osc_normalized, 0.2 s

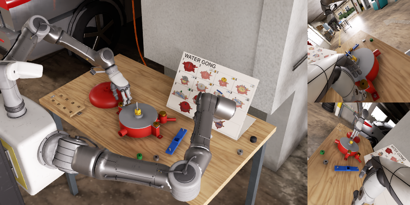R 613 -400 174, 0 1 -100, 39 92 1, 24, tips 15 23 122, 17 78 124, 7 47 80, -11 44 72. L 619 98 96, 0 2 -100, 0 100 2, 46, tips 13 -20 134, 25 -82 135, 7 -82 135, -11 -43 71. Base. Camera -378 -1061 1273, 57 54 -62, 66 -75 -3

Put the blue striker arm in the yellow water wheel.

[0.000, 0.002, 0.001, 0.000, 0.000, 0.000, 0.54, 0.000, 0.000, 0.000, 0.000, 0.000, 0.000, 0.000, 0.000, 0.000, 0.000, 0.000, 0.000, -0.002, 0.001, 0.003, -0.008, -0.005, 0.630, 0.11, 0.000, 0.000, 0.000, 0.000, 0.000, 0.000, 0.000, 0.000, 0.000, 0.000, 0.000, 0.000, 0.000, 0.000, 0.000]
